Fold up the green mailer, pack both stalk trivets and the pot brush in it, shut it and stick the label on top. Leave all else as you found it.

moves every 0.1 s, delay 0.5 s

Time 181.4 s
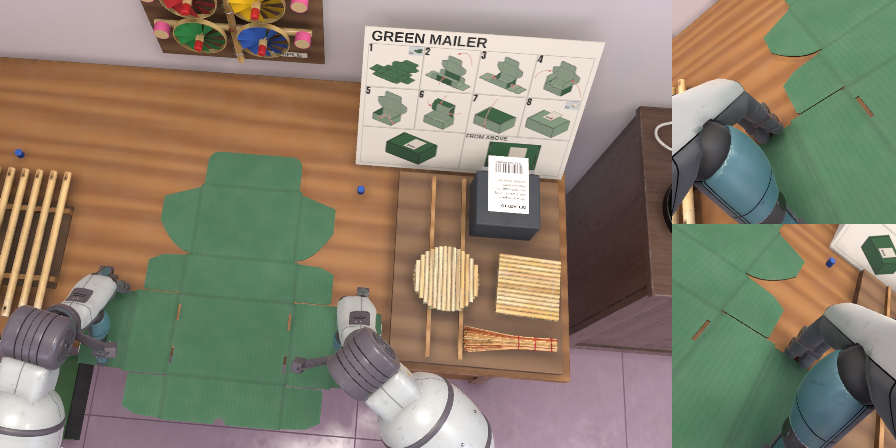C571 R502810300499598480507520598119t522488652i530628654m506627654e580800216 L392812309498598481493480402119t521513652i530371654m506372654e359787190

R469496492507476497500t500511500i500490500m500489500 L499493523489480486500t500498498i500510500m500511500
R469497491507475498500t500511500i500489500m500489500e502493507 L500494523490480485500t500495500i500510500m500511500
R469497491507475498500t500511500i500489500m500489500e502492508 L500494522490480485500t500492500i500511500m500511500
R469498490506475498500t500509500i500496500m500495500 L499494521490481486500t500490500i500511500m500510500
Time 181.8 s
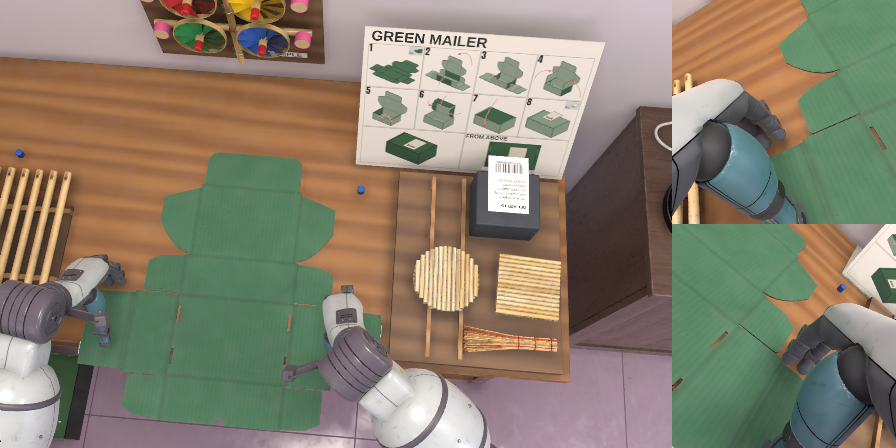C571 R496805300504599484492516598096t522499653i530616655m506615654e579798220 L392806315511596473502473404095t522500655i530384655m506385654e362785199

R468499487506475497500t500503500i500496500m500496500 L500495521490481486500t500489500i500505500m500505500
R468500485507475497500t500502500i500497500 L499495521490480486500t500489500i500504500m500503500
R467503480507475498500i500498500 L500495520490480485500t500498500i500503500
R466505475506475498500t500509499i500493499m500496499 L500495520490480485500t500491499i500510499m500505499
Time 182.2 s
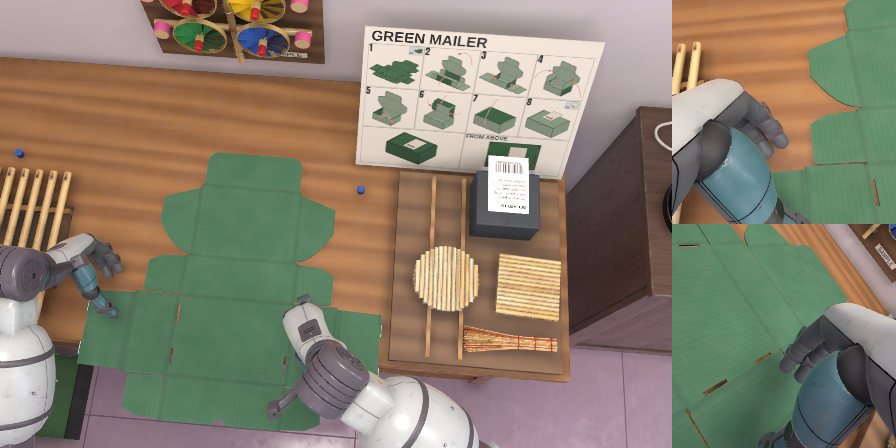C571 R484803297512599497458508591069t522513653i530603655m506601654e579795224 L393803324540585466521456413076t522495653i530397655m506399654e371784211

R465507471506475498500t500502500i500499500m501500500 L501496520490480486500t500499500i500501500m500501500
R464508469506475497500m500501500 L501495520490480486500t500496500m500499500
R464509468506475497500i500502500 L501495519490480486500
R467509470506477498500t500498500 L501497517491482486500
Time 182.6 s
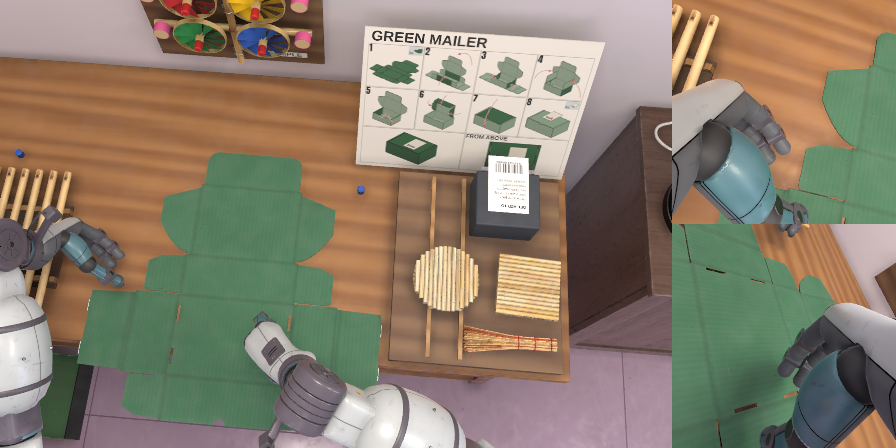C571 R471802292516598512429503571057t522519653i530597655m506596654e578792227 L394799333566568470532437429056t522482653i530405655m506406654e378782222

R479514481504485499500 L501504511495488491500
R492518492501494500500 L501512504498495497500
R500521499e505504493 L500515500
R501521500e505504493 L500515500
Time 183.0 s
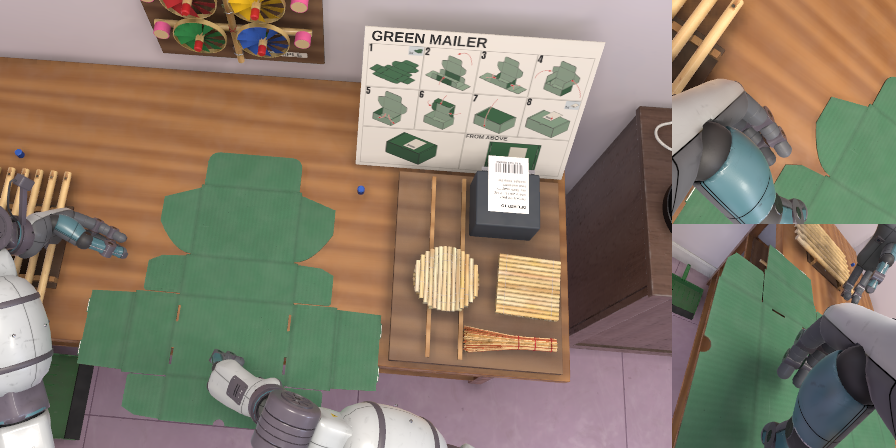C571 R456805281514595527409502541053t522522653i530595655m506595654e576792228 L396796342586548483534421450050t522478653i530408655m506407654e384779229

R501521501 L500517500
R500521500 L500517500
R500513500 L504510500
L511504499
